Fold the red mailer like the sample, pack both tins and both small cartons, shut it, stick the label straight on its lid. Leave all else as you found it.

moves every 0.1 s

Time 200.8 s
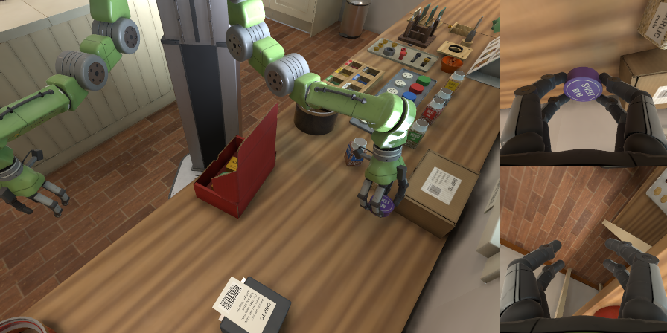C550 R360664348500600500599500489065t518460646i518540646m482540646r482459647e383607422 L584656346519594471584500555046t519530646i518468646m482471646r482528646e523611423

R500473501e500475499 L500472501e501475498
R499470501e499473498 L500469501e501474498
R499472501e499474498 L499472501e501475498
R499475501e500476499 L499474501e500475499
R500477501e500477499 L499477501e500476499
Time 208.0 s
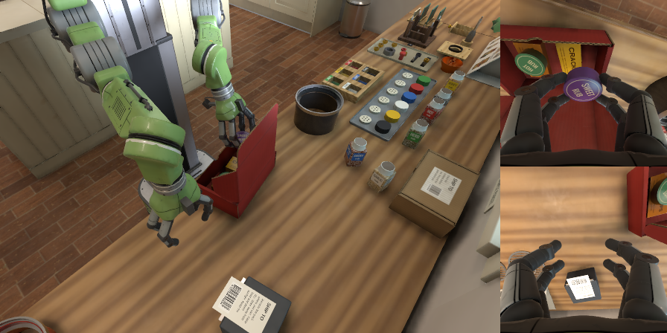C550 R463640323500600500569500572065t518460646i518540646m482540646r482459647e419582386 L491655400530594484549499587046t519530646i518468646m482471646r482528646e462597487

L494545478
L499539490499501500500
L501527497
L501514501
hold
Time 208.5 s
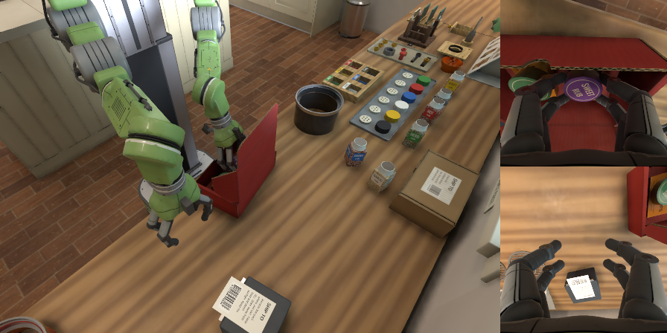C550 R463640323500600500569500572065t518460646i518540646m482540646r482459647e419582386 L490671394530594483550499587046t519530646i518468646m482471646r482528646e462601480

hold
hold
hold
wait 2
L501500502
hold
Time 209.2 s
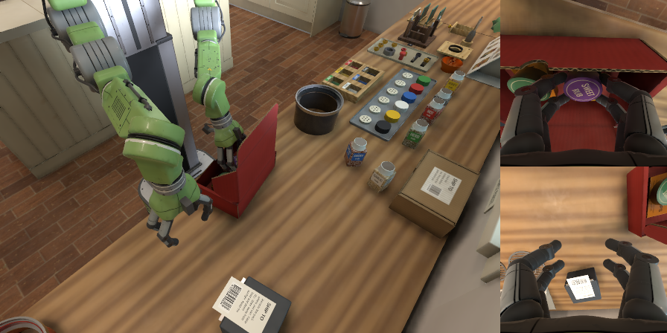C550 R463640323500600500569500572065t518460646i518540646m482540646r482459647e419582386 L490671394530594483550500587046t519530646i518468646m482470646r482528646e462601481

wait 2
Lt500495499i501507499m501507499r501494499
Lt500501500i500501500m500501500r500499500
Li500499500m500499500r500501500
Lt500502500i500498500m500498500r500501500
Lt500502500i500498500m500498500r500502500
Lt500503500i500497500m500497500r500503500
Lt500507500i500493500m500492500r500510500
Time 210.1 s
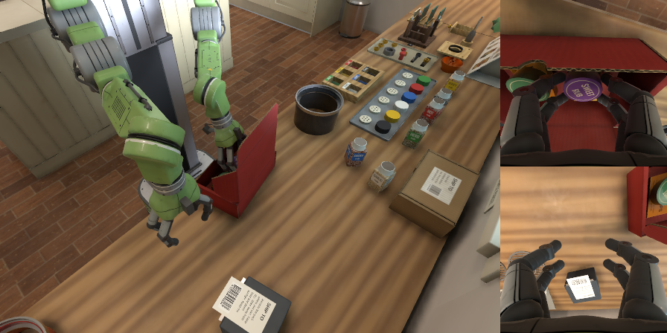C550 R463640323500600500569500572065t518460646i518540646m482540646r482459647e419582386 L490672394530594483550500587052t519533646i518465646m482467647r482531646e462602481

Li500494500m500493500r500508500
Li500497500m500495500
hold
hold
Lr500501500
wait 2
L499488502
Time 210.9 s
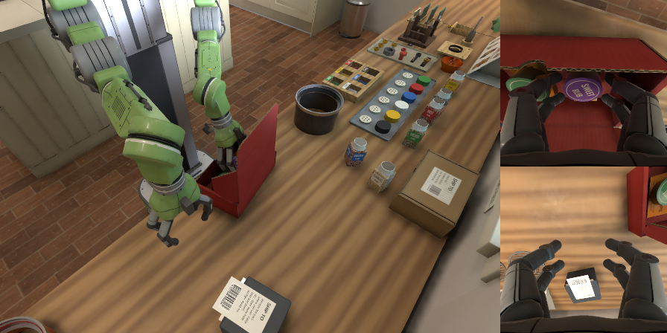C550 R463640323500600500569500572065t518460646i518540646m482540646r482459647e419582386 L490672394530594483550500587063t519539646i518460647m482461647r482539646e462601481

L498468505
L495456514501500502500
L493458528502500504500
L500471540504500507500
L514485546507500510500
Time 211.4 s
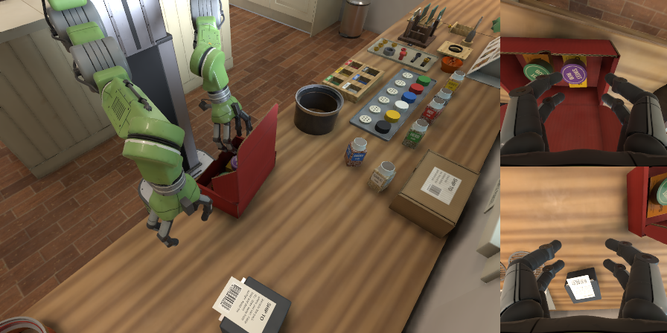C550 R463640323500600500569500572065t518460646i518540646m482540646r482459647e419582386 L488654404525596485550501586063t519539646i518460647m482461647r482539646e462596490

L526496546508500511500
L532503544508500512500
L535506543507500512500
L535506542507499511500
L536504540507499511500
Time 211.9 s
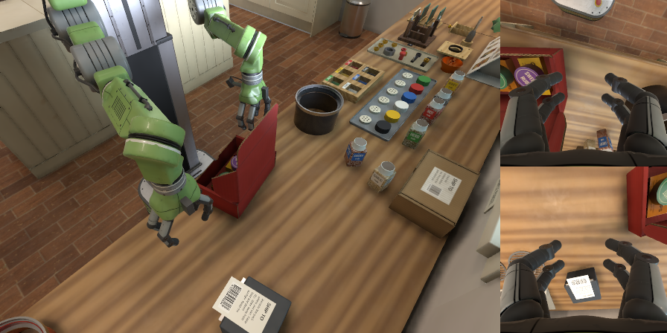C550 R463640323500600500569500572065t518460646i518540646m482540646r482459647e419582386 L504655426504600496550501587063t519539646i518460647m482461647r482539646e461594495

L539500536508500511500
L533497526506500508500
L518498512
L504500504
hold
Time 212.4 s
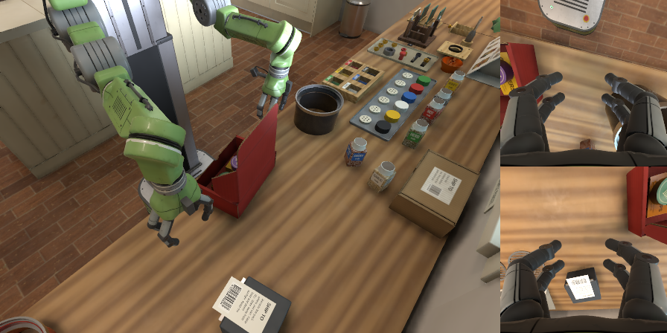C550 R463640323500600500569500572065t518460646i518540646m482540646r482459647e419582386 L516655437492600504550500587063t519539646i518460647m482461647r482539646e466592490

hold
L499499501500500500500
R501499501501500499500t500498500i500502500m500502500r500499500 L501499500499500501500t500503500i500498500m500497500r500503500
R506498502506503496500 L506494495495496503500
R511497503511505493500 L510489490490491505500
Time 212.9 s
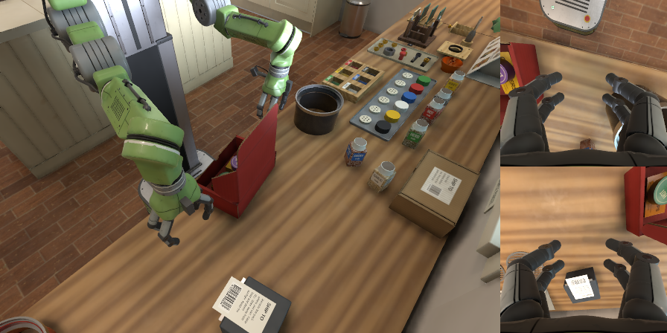C550 R464640323502600504570496571067t518458646i518541646m482541646r482459647e419581385 L516654436491600501548503588066t519541646i518459647m482459647r482541646e467592490

R513496504514506491500r500499500 L512486487488489506500
R513496505515506490500 L512485487487489507500i500499500
R513496505515507490500 L511485488486489507500
R514496505515507490500e502491480 L511485488486488507500
R514496505515507490500e501497480 L512485488487488507500e505498499
